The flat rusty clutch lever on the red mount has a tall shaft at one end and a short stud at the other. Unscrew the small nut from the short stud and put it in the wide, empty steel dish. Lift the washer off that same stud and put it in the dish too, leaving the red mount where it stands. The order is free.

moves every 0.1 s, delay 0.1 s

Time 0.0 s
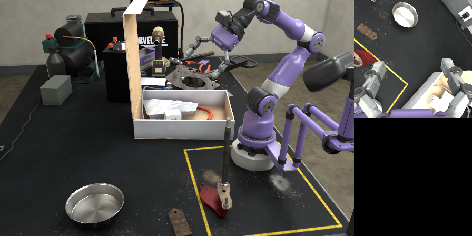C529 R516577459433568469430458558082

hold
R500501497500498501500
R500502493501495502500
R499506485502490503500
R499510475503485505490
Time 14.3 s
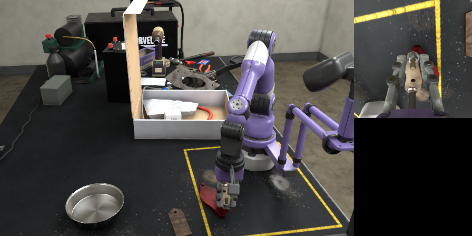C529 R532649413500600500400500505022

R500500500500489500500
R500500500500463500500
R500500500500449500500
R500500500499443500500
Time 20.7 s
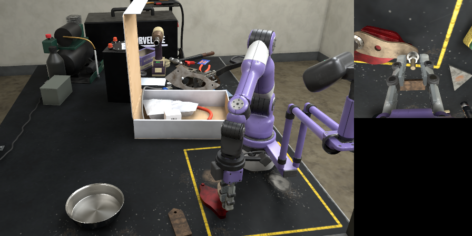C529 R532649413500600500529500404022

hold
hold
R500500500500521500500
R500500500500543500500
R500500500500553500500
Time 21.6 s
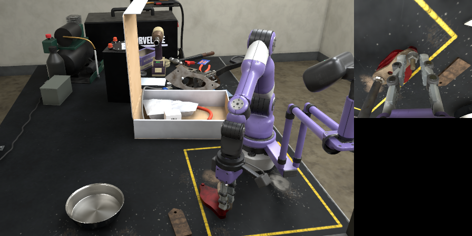C529 R532649413500600500429500430022

R500500500500555500500
R500500500500546500500
R500500500500536500489
R500500500500527500500
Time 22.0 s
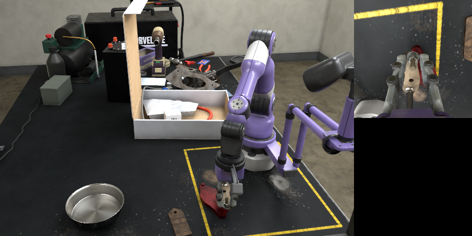C529 R532649413500600500400500498022

R500500500500516500500
R500500500500489500500
R500500500500462500500
R500500500500448500500
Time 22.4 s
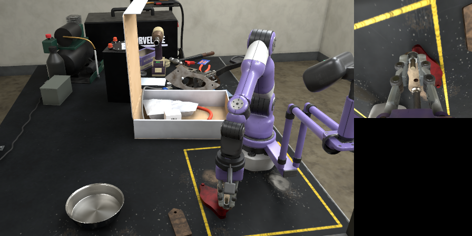C529 R532649413500600500400500500014

R500500500500443500500
R500500500500442500497
R500500500500442500497
R500500500500443500497
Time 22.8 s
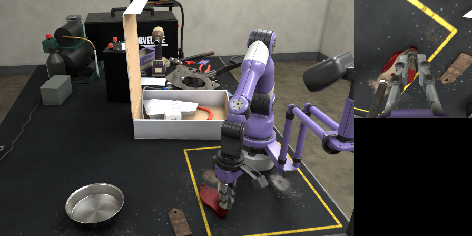C529 R532649413500600500435500424014

R500500500500445500497
R500500500500454500500
R500500500500464500508
R500500500500473500500
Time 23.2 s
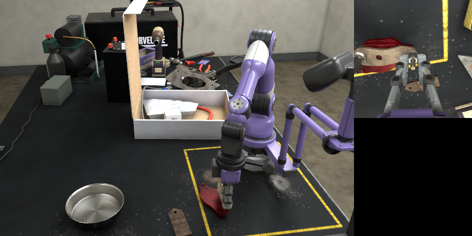C529 R532649413500600500498500400014

R500500500500484500500
R500500500500511500500
R500500500500538500500
R500500500500552500500
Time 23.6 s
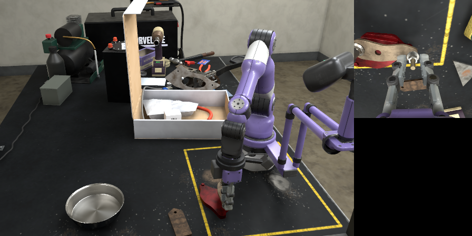C529 R532649413500600500507500400022

R500500500500556500500
R500500500500558500500
R500500500500559500500
R500500500500558500500
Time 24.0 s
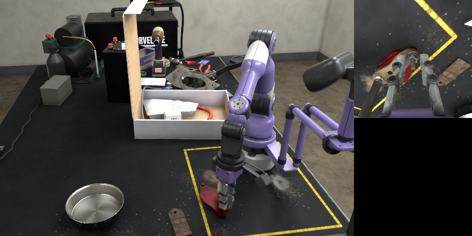C529 R533649413500600500428500430022

R500500500500554500500
R499500500500546500500
R499500500500536500489
R500500500500527500500
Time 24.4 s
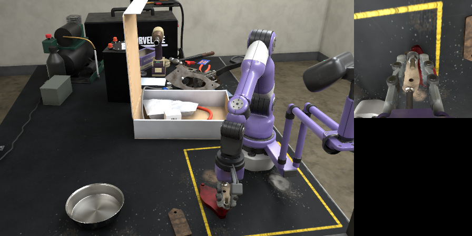C529 R532649413500600500400500499022

R501500500500516500500
R500499500500489500500
R500500500500462500500
R500500500500448500500
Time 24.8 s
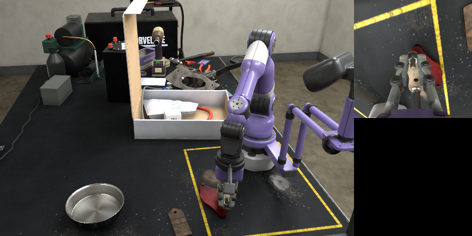C529 R532649413500600500400500500014

R500499500500443500497
R500499500500442500497
R500499500500441500497
R500500500500442500497
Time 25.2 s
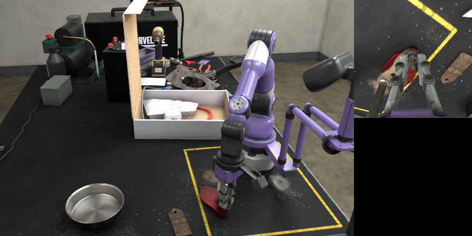C529 R532649413500600500435500424014

R500500500500445500497
R500499500500454499500
R500499500500465499508
R500500500500473500500
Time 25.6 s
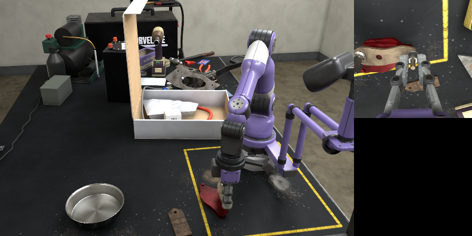C529 R532649413500600500505500400014

R500500500500484500500
R500499500500511500500
R500500500500538500500
R500500500500552500500
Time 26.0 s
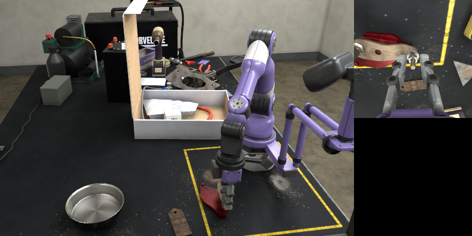C529 R532649413500600500507500400022

R500500500500556500500
R500500500500558500500
R500500500500559500500
R500500500500557500500
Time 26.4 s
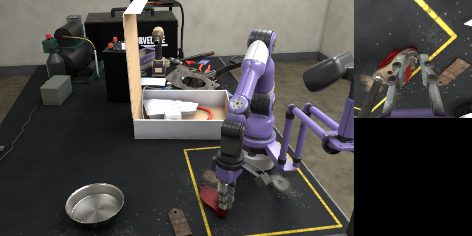C529 R532649413500600500429500430022

R500500500500555500500
R500500500500546500500
R500500500500536500489
R500500500500527500500
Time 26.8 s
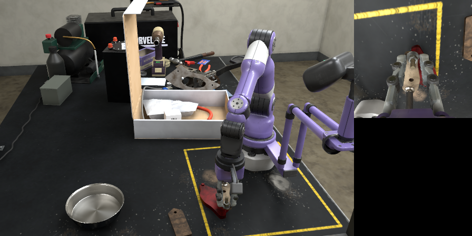C529 R532649413500600500400500492022

R500500500500516500500
R500500500500489500500
R500500500500462500500
R500500500500448500500
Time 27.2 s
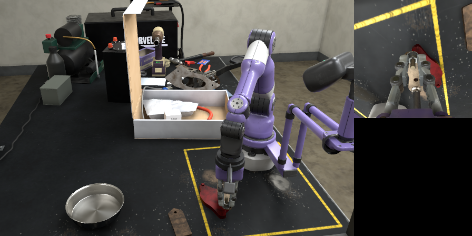C529 R532649413500600500400500500014

R500500500500444500500
R500500500500442500497
R500500500500441500497
R500500500500442500497
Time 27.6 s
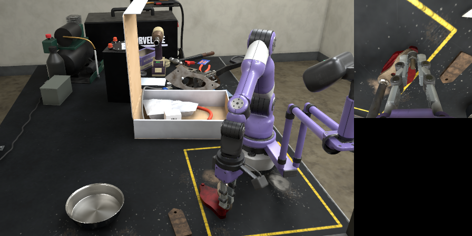C529 R532649413500600500427500432014

R500500500500445500497
R500500500500454500497
R500500500500464500508
R500500500500473500500
